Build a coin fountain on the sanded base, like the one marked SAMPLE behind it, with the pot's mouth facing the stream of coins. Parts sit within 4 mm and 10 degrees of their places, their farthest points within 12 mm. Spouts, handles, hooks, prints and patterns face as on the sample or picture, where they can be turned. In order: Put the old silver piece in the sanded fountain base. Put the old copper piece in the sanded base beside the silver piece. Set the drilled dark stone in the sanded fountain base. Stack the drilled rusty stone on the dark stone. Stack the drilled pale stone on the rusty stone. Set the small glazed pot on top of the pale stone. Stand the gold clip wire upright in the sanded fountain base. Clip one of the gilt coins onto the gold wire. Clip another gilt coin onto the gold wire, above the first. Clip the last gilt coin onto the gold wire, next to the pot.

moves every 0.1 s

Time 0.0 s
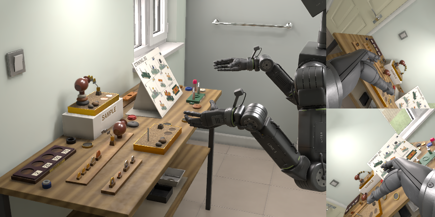C519 R568613712416507447447506585080t513490603i518589604m503590605r489590602l476588586e673659709 L528617574462498592588469536081t513510603i518411604m503411605r489410602l476412586e619664543

R501499500 L501499500
R501498500 L501498500
R501493500e500494500 L501493500e500493500
R501486499e500486499 L501486499e501486500
R501478499e501478499 L501478499e501478500
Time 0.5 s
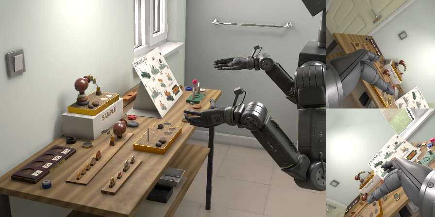C519 R568611712416507447447506585080t513490603i518589604m503590605r489590602l476588586e673658709 L528615574462498592588469536081t513510603i518411604m503411605r489410602l476412586e619663543

R502471499e499473501 L502471499e499473499
R502466500e497471503 L502466500e496471498
R501467500e497471502 L501467500e496471498
R501468500e498471502 L501468500e497471498
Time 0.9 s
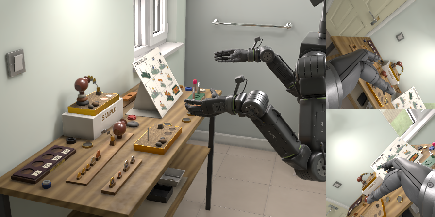C519 R568601712416508447447506585080t513490603i518589604m503590605r489590602l476588586e672649710 L528605574462498592588469536081t513510603i518411604m503411605r489410602l476412586e618654542

R501472499e500472500 L501472500e500472500
R501472499e500472500 L501472499e500473500
R501472499e500473499 L501472499e500473501
R501472500e500473499 L501472499e500472501
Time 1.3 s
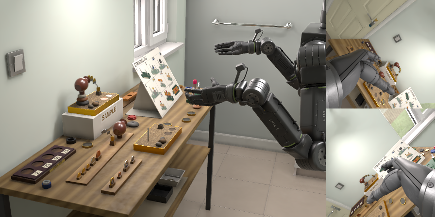C519 R568592712416508447447506585080t513490603i518589604m503590605r489590602l476588586e672639710 L528596574462498592588469536081t513510603i518411604m503411605r489410602l476412586e618645542

R501471500e500472500 L501471500e500472500
R501472500e501472500 L501472500e501472500
R502471500e500472500 L502471500e500472500
R502472500e500472500 L502472500e501472500
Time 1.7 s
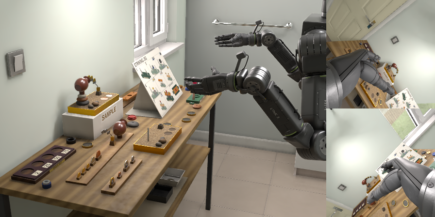C519 R568583712416508447447506585080t513490603i518589604m503590605r489590602l476588586e672630710 L528587574462498592588469536081t513510603i518411604m503411605r489410602l476412586e618635542

R502472500e500473500 L502472499e500473500
R501475499e502474499 L501475499e502474501
R501480499e504476497 L501480499e505476504
R501488499e504483497 L501488500e505483504
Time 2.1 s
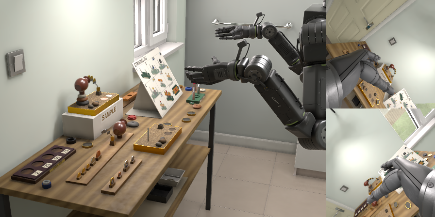C519 R568574712416507447447506585080t513490603i518589604m503590605r489590602l476588586e672622710 L528578574462498592588469536081t513510603i518411604m503411605r489410602l476412586e618627543

hold
hold
hold
hold
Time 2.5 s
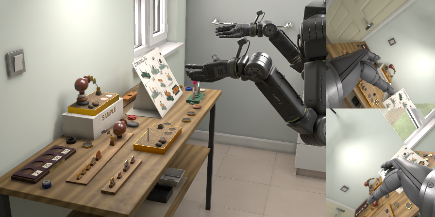C519 R568573712416507447447506585080t513490603i518589604m503590605r489590602l476588586e673619709 L528577574462498592588469536081t513510603i518411604m503411605r489410602l476412586e619625543

B504501502
B513503506
R500499500 B525505512
B536507517
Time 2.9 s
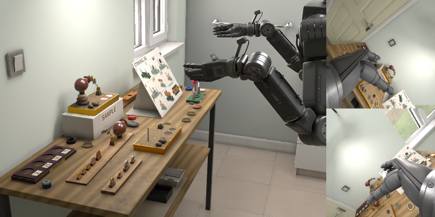C519 R563573711416507445446506584080t513490603i518589604m503590605r489590602l476588586e667619710 L526576572461498592588469537081t513510603i518411604m503411605r489410602l476412586e616625544

B546509522
B553512525
B558513528
B561514529
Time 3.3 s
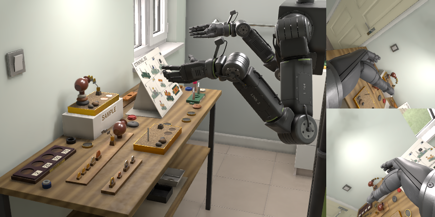C519 R534573710420507440440506580080t513490603i518589604m503590605r489590602l476588586e640619715 L507577569454498589585469543081t513510603i518411604m503411605r489410602l476412586e600625546

B561513529
B559513528
B555512527
B550511524
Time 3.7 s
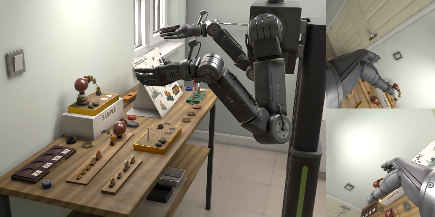C519 R502573704426508434434506575080t513490603i518589604m503590605r489590602l476588586e607619719 L486577561447498585581469550081t513510603i518411604m503411605r489410602l476412586e581625546

B541509520
B531506515
B520504509
hold
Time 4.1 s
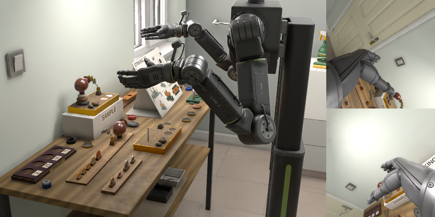C519 R484573700429508430430506572080t513490603i518589604m503590605r489590602l476588586e589619719 L475578556443498582579469553081t513510603i518411604m503411605r489410602l476412586e571625546

hold
hold
hold
hold
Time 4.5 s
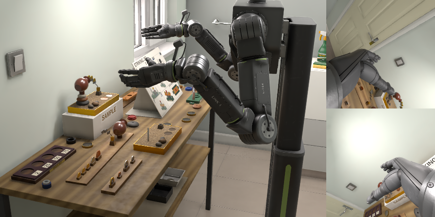C519 R486573700429507430430506572080t513490603i518589604m503590605r489590602l476588586e589619719 L476577556443498582579469553081t513510603i518411604m503411605r489410602l476412586e571625546

hold
hold
hold
hold
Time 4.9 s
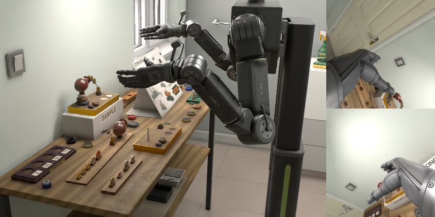C519 R484573700429508430430506572080t513490603i518589604m503590605r489590602l476588586e588619719 L475577556443498582579469553081t513510603i518411604m503411605r489410602l476412586e571625546

hold
hold
hold
L500500501
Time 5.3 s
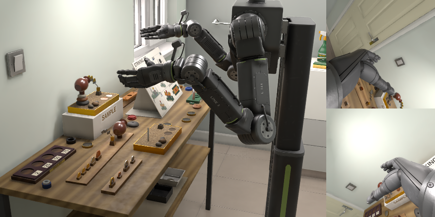C519 R485573700429507430430506572080t513490603i518589604m503590605r489590602l476588586e588619719 L475577556443498582579469553081t513510603i518411604m503411605r489410602l476412586e571625546

L497500505499503501500
L490501514498507502500
L481502526496514504500
L472504539494519506500
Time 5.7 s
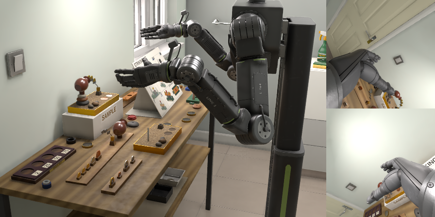C519 R485573700429507430430506572080t513490603i518589604m503590605r489590602l476588586e588619719 L472578560449498586583472549081t513510603i518411604m503411605r489410602l476412586e568624545

L465507551491525507500
L461511562488528509500e453489486
L460518571484531510500e448484483
L462526575481532511500e445479481
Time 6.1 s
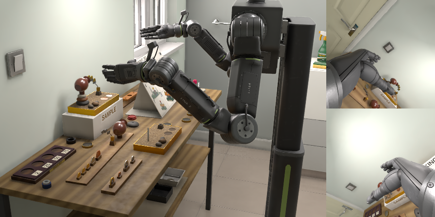C519 R485573700429508430431506572080t513490603i518589604m503590605r489590602l476588586e588619719 L461581580477506597596484524081t513510603i518411604m503411605r489410602l476412586e554622541

L466537573477531511500e445473480
L469549564474529510500e446468479
L472561549471526510500e450463478
L474570529469522509500e455460478
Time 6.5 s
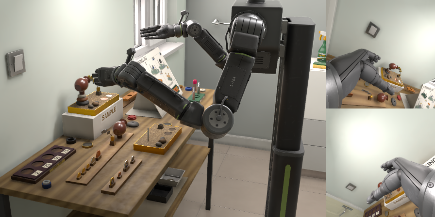C519 R485573700429507430431506572080t513490603i518589604m503590605r489590602l476588586e588619719 L451596602508530595600498492081t513510603i518411604m503411605r489410602l476412586e536613535

L476576506468517509500e462458478
L478577483467513508500e469458479
L479573463468509508500e476459479
L482565449469506507500e482462481
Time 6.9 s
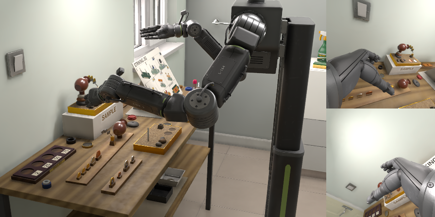C519 R485573700429508430431506572080t513490603i518589604m503590605r489590602l476588586e589619719 L444622601519562576597502474081t513510603i518411604m503410605r489410602l476412586e525599528

L484554442473503506500e487467484
L488542443477502505500e491473487
L492530452482501504500e494480490
L496518466488500502500e497487494
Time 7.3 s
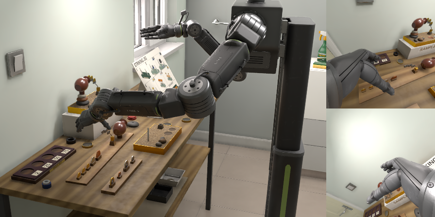C519 R485573700429508430431506572080t513490603i518589604m503590605r489590602l476588586e589619719 L438638583517581556595501470081t513510603i518411604m503410605r489410602l476412586e521590524

L498508482493500501500
hold
hold
hold
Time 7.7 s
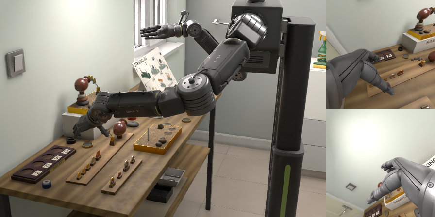C519 R485573700429508430430506572080t513490603i518589604m503590605r489590602l476588586e589619719 L438641578516585551595500470081t513510603i518411604m503410605r489410602l476412586e521588523

hold
hold
L502499501
L502498501
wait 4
R500502496501499500500
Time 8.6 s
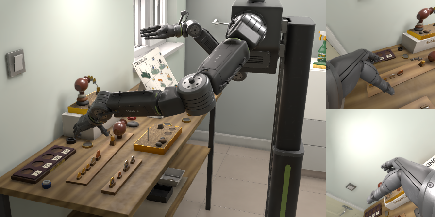C519 R485573700429508430430506572080t513490603i518589604m503590605r489590602l476588586e589619719 L438640578516585551595500470081t513510603i518411604m503411605r489410602l476412586e521588523

R497507486505495499500
R494518472512489497500e496490516 L502499500
R492533457519483495500e495482527
R495551447525478493500e496474536
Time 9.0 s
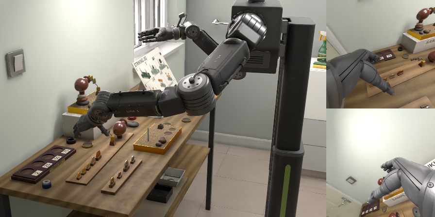C519 R483578692436517425424501565080t513490603i518589604m503590605r489590602l476588586e588617723 L438640578516585551595500470081t513510603i518411604m503410605r489410602l476412586e521588523

R503569444529474491500e496468540
R514586450532473488500e498462541
R526596463533473487500e500458540
R536598479531475486500e502457537
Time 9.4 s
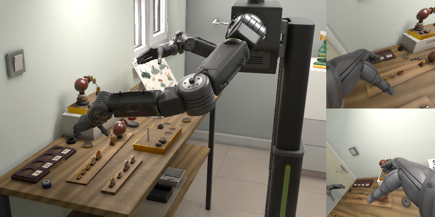C519 R485604675462549421409493540080t513490603i518589604m503590605r489590602l476588586e587607735 L438640578516585551595500470081t513510603i518411604m503410605r489410602l476412586e521588522

R542591494527479486500e504460532
R540575505521483488500e504467525
R532553509515489491500e503476517
R520530507509493495500
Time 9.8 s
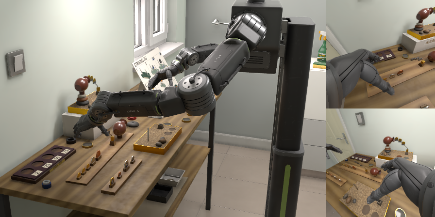C519 R498631674486571431402498519080t513490603i518589604m503590605r489590602l476588586e589596743 L438640578516585551595500470081t513510603i518411604m503411605r489410602l476412586e521588522

hold
R504503501
hold
hold
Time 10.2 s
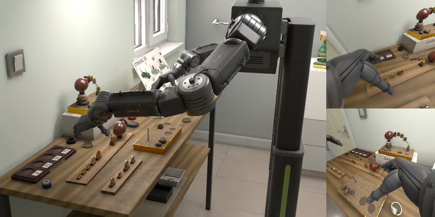C519 R500634675489574434401500516080t513490603i518589604m503590605r489590602l476588586e589594744 L438640578516585551595500470081t513510603i518411604m503410605r489410602l476412586e521588522

hold
hold
R502499500
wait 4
Lm500502500
Li498500500m500517498r500511501l500503502
Li496500500m500540486r500539494l501520506
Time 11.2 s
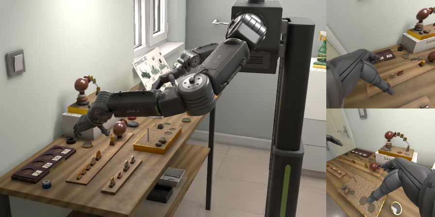C519 R501634675489574434401500516080t513490603i518589604m503590605r489590602l476588586e589594745 L438640578516585551595500470081t513510603i517411604m503416605r489412602l476413586e521588522

Li496500500m501547466r501551474l505547495
Li497500500m502533462r502541458l506551471
Lm502513472r502519461l504532461
Lm501503488r500504478l501509472
